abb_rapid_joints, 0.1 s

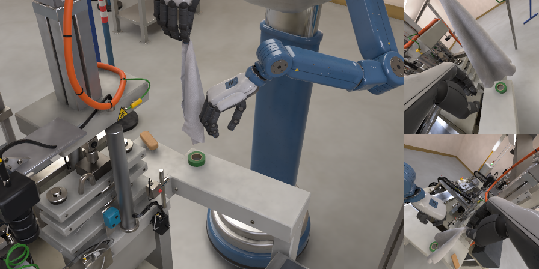R joints 92 25 -79 110 59 -87 68, 707 57 477, 3 0 -100, 96 27 3, 0, tips 23 63 174, 30 79 178, 6 70 177, -18 71 173, -39 73 155. L joints 33 40 -30 106 61 -74 -13, 726 211 225, 2 -2 -100, -66 75 -3, 29, tips 22 -41 176, 30 -91 178, 5 -92 178, -18 -92 173, -39 -94 155. Torso joints 880. Camera 1650 828 1087, -62 -47 -63, -60 80 -1
T_ROB_R: MoveAbsJ [91.7,24.9,-78.9,109.9,59.1,-86.5,67.8], vmax, fine, tool0;
T_ROB_R: g_MoveTo 0.0;
T_ROB_R: Set_thumb [22.7,62.6,174.5];
T_ROB_R: Set_index [30.0,79.2,178.0];
T_ROB_R: Set_middle [6.1,69.9,176.8];
T_ROB_R: Set_ring [-17.8,70.6,172.8];
T_ROB_R: Set_little [-39.4,73.1,155.1];
T_ROB_L: MoveAbsJ [33.3,39.9,-30.0,106.0,61.1,-73.9,-12.6], vmax, fine, tool0;
T_ROB_L: g_MoveTo 28.6;
T_ROB_L: Set_thumb [21.6,-41.4,176.3];
T_ROB_L: Set_index [29.5,-91.0,177.8];
T_ROB_L: Set_middle [5.5,-91.6,177.9];
T_ROB_L: Set_ring [-17.6,-92.2,172.8];
T_ROB_L: Set_little [-39.0,-94.3,155.0];
Set_torso [880.0];

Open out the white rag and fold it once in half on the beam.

T_ROB_R: MoveAbsJ [91.9,24.4,-79.1,109.7,58.7,-87.8,69.7], vmax, fine, tool0;
T_ROB_R: Set_thumb [24.8,88.9,161.5];
T_ROB_R: Set_index [28.7,60.8,170.6];
T_ROB_R: Set_middle [6.5,63.4,173.4];
T_ROB_R: Set_ring [-17.8,70.5,172.8];
T_ROB_R: Set_little [-38.8,73.5,155.0];
T_ROB_L: MoveAbsJ [32.3,40.0,-28.3,105.1,63.6,-73.1,-12.0], vmax, fine, tool0;
T_ROB_L: g_MoveTo 28.5;
T_ROB_L: Set_thumb [21.6,-41.5,176.3];
T_ROB_L: Set_index [29.5,-91.4,177.8];
T_ROB_L: Set_middle [5.4,-92.0,178.0];
T_ROB_L: Set_ring [-17.6,-91.5,172.6];
T_ROB_L: Set_little [-38.9,-94.5,155.0];
